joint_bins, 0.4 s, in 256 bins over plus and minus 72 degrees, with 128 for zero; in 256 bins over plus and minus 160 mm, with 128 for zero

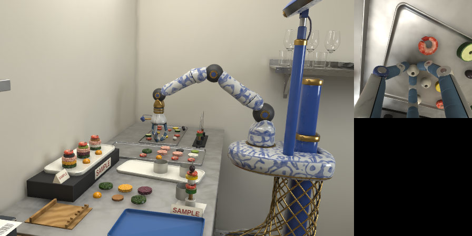R joints -5 48 -6 73 6 59 95, 629 7 19, 0 0 -100, -13 -99 0, 21, tips 0 -18 147, 16 9 146, -17 9 146. Torso joints 506. Base. Camera 233 1734 498, 16 -97 -20, -98 -17 4

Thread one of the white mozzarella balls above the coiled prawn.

128 126 128 128 128 129 128 9 128 128 128 128 128 128 129 128 128 128 128 128 128
